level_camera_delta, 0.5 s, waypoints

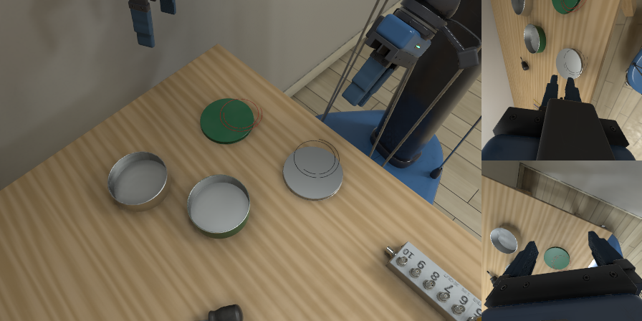R -172 434 540, -14 99 -8, 25 11 96, 94. L 167 459 377, -53 77 -37, 63 64 44, 17. Camera 605, -4 87 49, 100 5 0

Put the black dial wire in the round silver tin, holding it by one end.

R501528500 L501528500500500500500
